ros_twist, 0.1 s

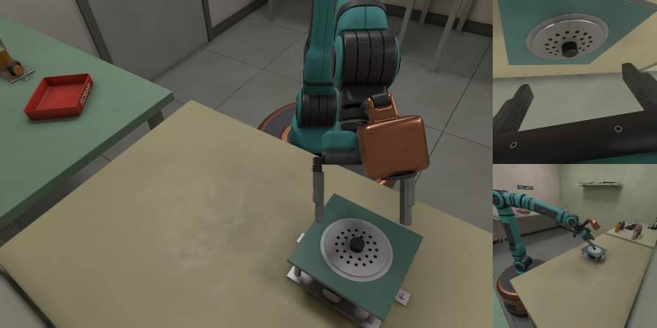R 456 542 131, 44 61 -66, -81 59 0, 110. Camera 716 705 559, -30 -60 -74, -85 52 -7

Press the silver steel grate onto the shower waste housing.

twist: {linear: {x: -0.066, y: -0.102, z: 0.118}, angular: {x: 0.00, y: 0.00, z: 0.00}}
gripper: {position: 0.110}
